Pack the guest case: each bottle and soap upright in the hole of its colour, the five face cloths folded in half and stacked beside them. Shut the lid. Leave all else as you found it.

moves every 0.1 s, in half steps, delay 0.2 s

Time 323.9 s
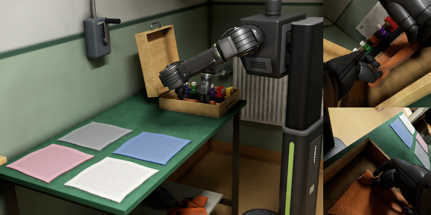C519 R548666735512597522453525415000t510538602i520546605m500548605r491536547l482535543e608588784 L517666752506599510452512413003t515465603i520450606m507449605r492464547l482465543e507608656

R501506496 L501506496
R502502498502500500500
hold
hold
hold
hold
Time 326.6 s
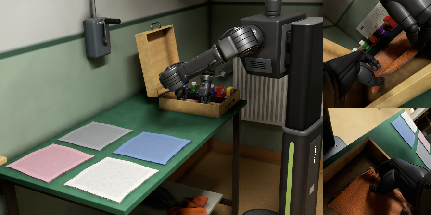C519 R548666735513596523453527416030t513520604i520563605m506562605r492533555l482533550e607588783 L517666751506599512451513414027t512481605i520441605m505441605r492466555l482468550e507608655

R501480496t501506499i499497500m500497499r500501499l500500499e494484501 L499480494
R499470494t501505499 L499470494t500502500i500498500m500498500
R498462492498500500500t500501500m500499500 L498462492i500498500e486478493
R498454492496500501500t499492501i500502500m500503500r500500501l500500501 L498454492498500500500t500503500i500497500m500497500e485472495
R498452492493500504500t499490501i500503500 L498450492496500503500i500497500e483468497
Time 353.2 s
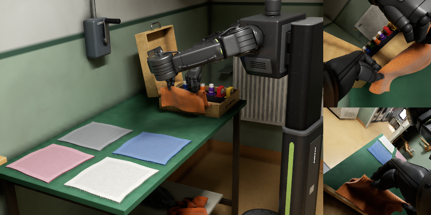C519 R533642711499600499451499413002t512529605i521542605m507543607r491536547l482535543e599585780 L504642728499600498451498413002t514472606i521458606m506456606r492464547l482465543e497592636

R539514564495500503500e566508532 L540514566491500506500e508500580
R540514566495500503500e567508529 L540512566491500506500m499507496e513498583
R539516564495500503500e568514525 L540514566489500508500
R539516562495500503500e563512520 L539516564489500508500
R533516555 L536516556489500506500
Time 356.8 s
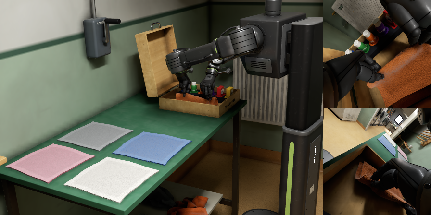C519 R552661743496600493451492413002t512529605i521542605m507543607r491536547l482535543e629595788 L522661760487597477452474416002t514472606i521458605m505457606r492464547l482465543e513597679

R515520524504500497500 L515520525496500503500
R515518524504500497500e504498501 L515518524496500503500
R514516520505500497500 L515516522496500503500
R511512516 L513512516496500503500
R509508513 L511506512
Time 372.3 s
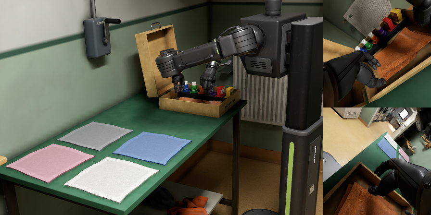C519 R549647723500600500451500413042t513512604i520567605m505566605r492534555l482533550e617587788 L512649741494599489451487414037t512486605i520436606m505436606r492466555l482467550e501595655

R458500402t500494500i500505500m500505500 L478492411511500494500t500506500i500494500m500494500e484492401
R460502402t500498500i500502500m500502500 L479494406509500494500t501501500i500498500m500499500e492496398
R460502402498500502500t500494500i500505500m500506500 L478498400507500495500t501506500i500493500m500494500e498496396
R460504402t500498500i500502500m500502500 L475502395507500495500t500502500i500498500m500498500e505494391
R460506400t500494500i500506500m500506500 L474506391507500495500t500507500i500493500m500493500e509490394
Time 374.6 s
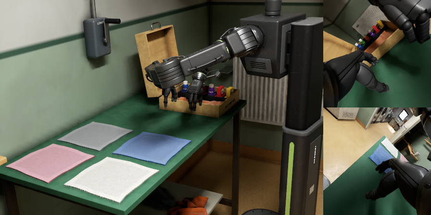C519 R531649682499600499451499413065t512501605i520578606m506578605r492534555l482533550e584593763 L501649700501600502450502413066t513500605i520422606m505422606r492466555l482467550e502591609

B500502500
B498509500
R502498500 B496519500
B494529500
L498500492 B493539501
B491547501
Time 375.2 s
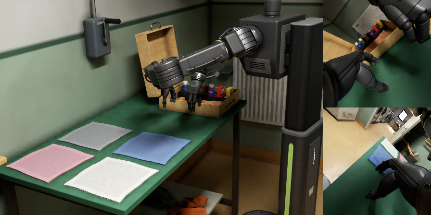C519 R527649675499600498451498413065t512501605i520578606m506578605r492534555l482533550e580593757 L497649692501600502450502413066t513500605i520422606m505422606r492466555l482467550e498591603

B490552500
B489555500
B488557501
B488558501
B489556500
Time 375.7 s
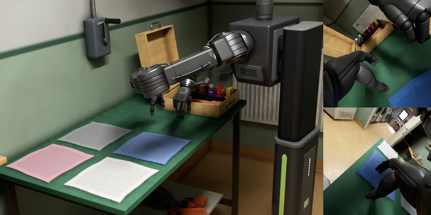C519 R511649647499600499451499413065t512501605i520578606m506578605r492534555l482533550e566593732 L481649665501600502451502413066t513500605i520422606m505422606r492466555l482467550e484591577

B490551500
B491545501
B493537501
B495528500
B497518500
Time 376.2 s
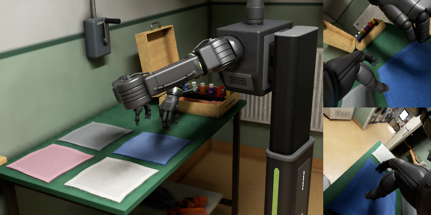C519 R499649625499600499451499413065t512501605i520578606m506578605r492534555l482533550e553593708 L469649642501600502451503413066t513500605i520422606m505422606r492466555l482467550e471591554

B498508500
hold
hold
hold
hold
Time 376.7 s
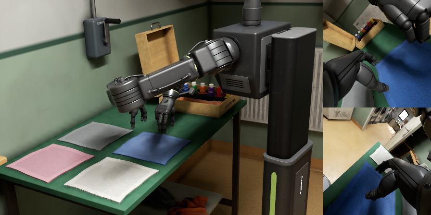C519 R498649623499600499451498413065t512501605i520578606m506578605r492534555l482533550e550593704 L468649640501600502451502413066t513500605i520422606m505422606r492466555l482467550e469591550

hold
hold
hold
hold
R502504500 L502502500
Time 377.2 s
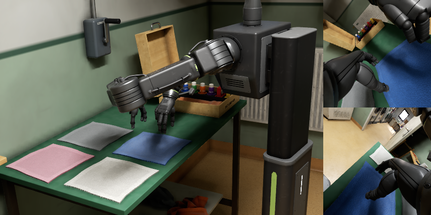C519 R497649622499600499451499413065t512501605i520578606m506578605r492534555l482533550e550593704 L468649640501600502451502413066t513500605i520422606m505422606r492466555l482467550e469591549

R502510498 L502510498
R500520498 L500520498
R500530498 L500532498
R498546498 L498544498
R498558498 L495556497
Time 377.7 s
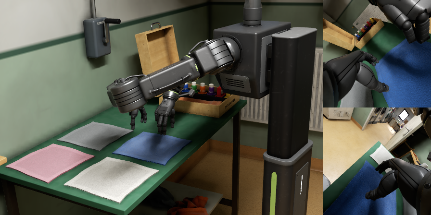C519 R497653622499600499451499413065t512501605i520578606m506578605r492534555l482533550e550595703 L467653639501600502451502413066t513500605i520422606m505422606r492466555l482467550e469592550

R496566499 L495564495498500502500
R498566498 L497566496
R500560498 L500558498
R502550500 L500548498
R502534500 L502534500
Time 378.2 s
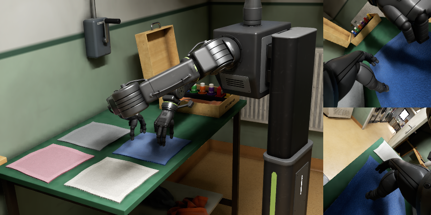C519 R496666622500600499451499413065t512501605i520578606m506578605r492534555l482533550e551602699 L466666639501600501451502413066t513500605i520422606m505422606r492466555l482467550e470597552

R502522502 L502524500
R504512501
hold
hold
R502500500
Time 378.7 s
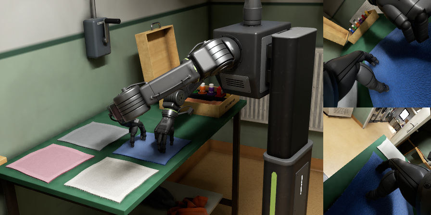C519 R496670622499600499451499413065t512501605i520578606m506578605r492534555l482533550e551605698 L466670639501600501451501413066t513500605i520422606m505422606r492466555l482467550e471600553

hold
R502498500
hold
hold
R502496500
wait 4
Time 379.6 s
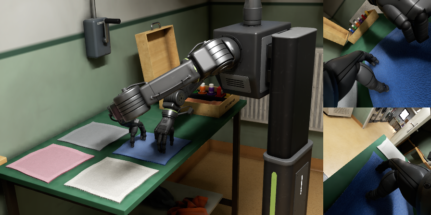C519 R496670622499600499451499413065t512501605i520578606m506578605r492534555l482533550e551605698 L466670639501600501451501413066t513500605i520422606m505422606r492466555l482467550e471600553

R502502500 L504500499
R502504500 L504502499
R504506499 L502504500
R504506499 L502506502
R504506501 L502506502
R502506502 L502506502t500497500m500501499
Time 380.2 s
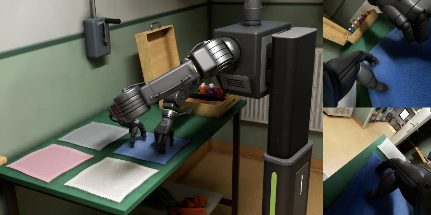C519 R496671622499600499451499413065t512501605i520578606m505579605r492534555l482533550e551605698 L466671639501600501451501413066t513500605i520422606m505422606r492466555l482467550e471600553

R502506502 Lt500492500i499503500m500504499r500500498l500500499
Rt501502500i500499500m500498500 Lt500488500i499505500m500506499l500500498
Rt501503500 Lt500485500i499506500m500507500r500500497l501500498
Rt501509500i500497500m500496500r500500498l500500499 Lt500485500i500507500m500507500l501500498
Rt501515501i500494501m500493500l501500498 L502504500t500489500r500500498l501500498
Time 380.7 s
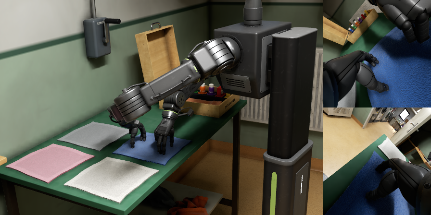C519 R496671622499600499451499413065t512500604i520578606m505578605r492534555l482533550e551606697 L466671639500600501451501413057t513495605i520425606m505427605r492466553l483467548e471600554

Rt501516500i500493500m500492499r500500497 Lt500492500r500500498l500500498
Rt501516500i500493500l501500498 Lt500494500r500500498l500500498
R502504500i500494500m500495500r500500498l501500498 Lt500493500i500503500m500503500r500500498
Rt501515499i500494500m500495500r500500498 L502502500t500490500i500505500m500505500r500499498l500499499
Rt501515499i500493500m500495500r500500498l500500498 Lt501487499i500506500l500499499
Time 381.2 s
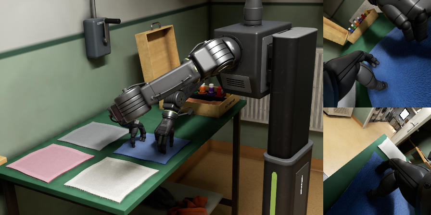C519 R496671622499600499451499413054t512506605i520574606m505571605r492534552l483533547e551606697 L466671639500600501451501413052t513494605i520428606m505429605r492466550l482467545e471600554

Rt501515499m500495500r500500498l500500498 Lt501486499i499506500m500506499r500499498l500499499
R502502500t501515498i500492499m500494499r500500498 L504504501t501486498i499506499m500506499l500499499
Rt501514498i499492499r500500498l500500498 Lt501486498i499507499m500507499l500499499
R502504500t501514498i499492499m500494499r500501498 Lt501487498i500508499m500507499r499499499l500499499
Rt501512499i500493500m500494500l500501499 L502502500t501488498i500507499m500506499
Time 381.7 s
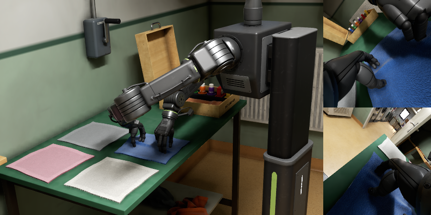C519 R496671622499600499451499413037t512516604i520567605m505565604r492534549l482533545e551606697 L466671639500600501451501413038t513485604i519434605m505436604r492465548l482465544e471600554

Rt501508499i500494500r500501499l500501499 Lt500491499i500506500m500505500
Rt501505500r500501499 L502502500t500496500i500504500r500499499
Rt501503500l500501500 Lt500499500
Rt501501500r500501500 L502504500t499500500i500502500m500501500r500500501l500500501
Rt501503500i500495500r500500502l500500502 Lt499503501m500499501r500503508l501502507
Rt501508498i500494499m500497499r500500501l500500501 Lt499499500i500501500m500500501
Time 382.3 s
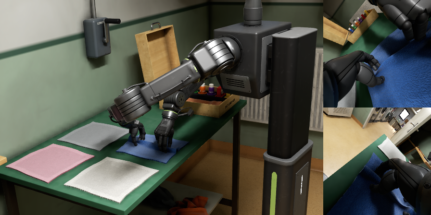C519 R496671622499600499451498413027t512521604i520563605m505559604r492535548l482534543e551606697 L466671639500600501451501413026t513478604i520439605m505441604r491464547l482465543e471600554

Ri500494499m500496500r499500500 Lt500494500i500503500m500503500r500501504l500501503
R502506502m500497500r499501498l500501499 Lt500494499r500500498l500500498
Ri500495499m500498500 Lt500493498i500504499m500503499l500500498
R502504500t501508498i499494499m500497499 Lt500488497i500507499m499506498l501500498
Rt501508498i499494499m500497499 Lr500500498l501499498
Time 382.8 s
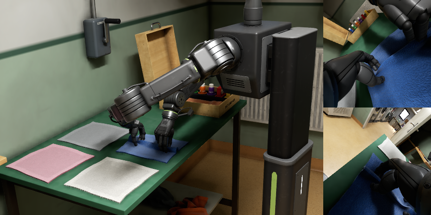C519 R496672622499600499451498413021t513525603i520560605m505556604r491536548l482535544e552606697 L466671639500600502451502413025t514478604i520439605m506441605r491466553l482467547e471600554

Ri499494499m500497499l500500499 Li499506499r500500498
Rt501505499i500494499m500497500 Lt500493498i499505499m500504499r500500498l500500498
R503504504i500493499 Lt500496499i499505499m500504500r500499498l500500498
Rt500503500
R503506504500500500500t500504499i499493499m500497499 Li500505499r500499498
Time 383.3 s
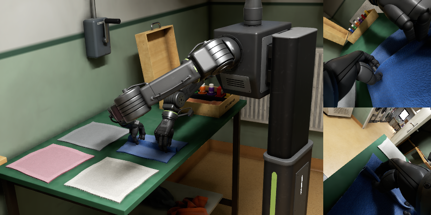C519 R496672621499600498451498413011t513532602i520558605m505553604r491536547l481535543e552606697 L466672639501600502451502413010t513467601i520443605m505446604r492466549l482466544e471601554

Ri499493499 L502504498t500496499i500506499m500504499l500499499
Ri499492499 Lm500505499r500499499
Rt501504499 Li499506499
Rm499497500
R505506503i499492498 L501506496t500496499r500499499
Rt501504499 Lm500505499
Rm500497499 Lt501495499
Ri499492498 L501504496i500506499
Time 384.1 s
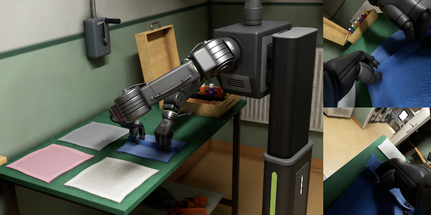C519 R496672621499600497451497413007t513534602i520557605m505551604r491536547l481535543e552606697 L466672639501600502451502413007t513466602i520445605m505447605r492464547l482465543e471601554

Rt501504499
Ri499491498 Lt500495498i499507498m500506498
Lt500494498
Rt501505499m500496499
R503504504
hold
Ri499491498 Li500506499
Rt501506498m500495498
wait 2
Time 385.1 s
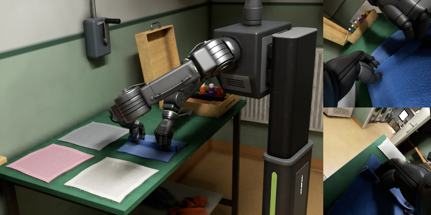C519 R496671621499600498451497413005t513535602i519553605m505551604r491536547l481535543e552606697 L466671639501600502451502413006t513466602i520447605m505448604r492464547l482465543e471600554

R505502503i499493499 L502502498
R505498503 L502498498m500506498
R502490502 L502490498
R502482502t501507498i500493498 L502480498
R502468502i500494498m500494499 L502468500i499505499
R504458501 L502458500t501494498m499505499
R504448499i499494498m500494498 L504448499
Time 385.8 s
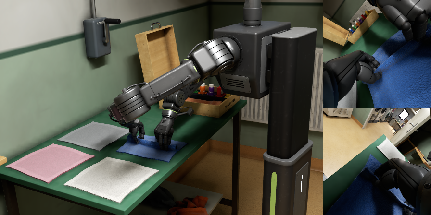C519 R496668622499600498451498413003t514535603i520550605m505550605r491536547l481535543e552605698 L466668639500600501451501413004t513465602i520448605m506450604r492464547l482465543e471599553

R504440499t500508497 L502440500t501493498
R502434500i499494498m499494497 L502436502i499505498m500505498
R504434501 L502434502t501492497
R503434505 L503434505
R505438513 L504438511
